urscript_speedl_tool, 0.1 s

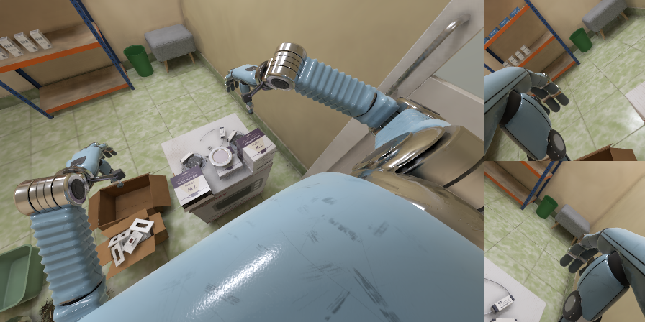R -6 389 461, 0 100 0, -53 0 85, 108, tips 16 23 126, 25 155 127, 7 155 127, -11 156 122, -28 156 103. L -419 477 234, 0 100 0, 53 0 -85, 108, tips 16 -23 126, 25 -155 127, 6 -155 127, -11 -156 122, -28 -156 103. Camera 1300, 0 88 48, 100 0 0

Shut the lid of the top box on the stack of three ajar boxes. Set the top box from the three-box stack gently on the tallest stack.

speedl(in_tool([0.013, -0.002, 0.007, 0.05, 0.03, 0.00]), a=5) # right
rq_move(0) # right
set_thumb([0.000, 0.000, 0.000]) # right
set_index([0.000, 0.000, 0.000]) # right
set_middle([0.000, 0.000, 0.000]) # right
set_ring([0.000, 0.000, 0.000]) # right
set_little([0.000, 0.000, 0.000]) # right
speedl(in_tool([0.010, 0.010, 0.002, -0.11, 0.15, -0.13]), a=5) # left
rq_move(0) # left
set_thumb([0.000, 0.000, 0.000]) # left
set_index([0.000, 0.000, 0.000]) # left
set_middle([0.000, 0.000, 0.000]) # left
set_ring([0.000, 0.000, 0.000]) # left
set_little([0.000, 0.000, 0.000]) # left
